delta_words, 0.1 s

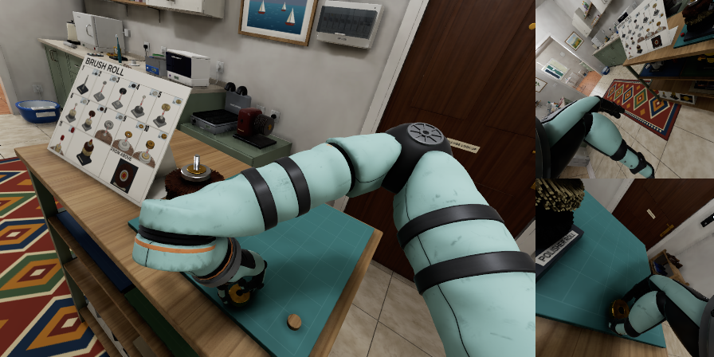R 15 355 251, 0 100 1, 85 0 52, 17, tips 13 19 105, 13 61 105, 5 36 62. L -367 140 -109, 0 100 0, 53 0 -85, 81, tips 13 10 103, 18 -89 104, 3 -90 105. Base. Head -33 14. Camera 1240, 8 48 87, 99 -17 0

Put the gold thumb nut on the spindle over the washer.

R up 1 tipaway 0 close 16t501512497i502485496m500500498 L right 0 B500500500
